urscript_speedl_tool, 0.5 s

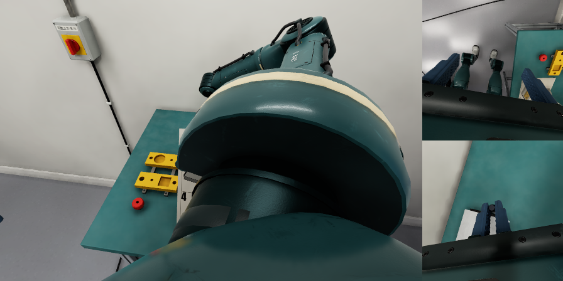R 125 485 616, 61 77 19, 30 0 -96, 10. L -350 295 84, 0 100 0, 38 0 93, 110. Base. Head -68 44. Camera 582, 0 70 71, 100 0 0

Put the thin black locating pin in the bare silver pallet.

speedl(in_tool([-0.065, -0.060, 0.021, 0.13, 0.01, -0.15]), a=5) # right
rq_move(255) # right
speedl(in_tool([0.000, 0.000, 0.000, 0.00, 0.00, 0.00]), a=5) # left
rq_move(0) # left
set_base([0.000, 0.000, 0.000])
set_head([0.00, 0.00])
